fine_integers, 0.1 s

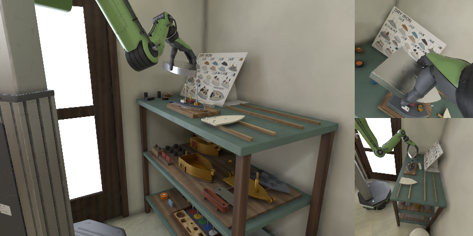R 525 -305 1000, 9 2 -100, 82 -57 7, 96, tips 17 -10 123, 19 113 120, 3 108 125, -12 105 121. Base. Camera -547 -669 1050, 91 33 -26, 34 -94 -1
52479,-30496,99981,27562,14442,1390,9600,1740,-1001,12318,1901,11264,11992,348,10796,12455,-1244,10454,12148,0,0,0

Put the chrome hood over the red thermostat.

51926,-31212,99764,27593,14314,1055,9078,1355,1105,12519,1920,9650,12503,423,9099,12554,-1145,9897,12263,-2,0,1
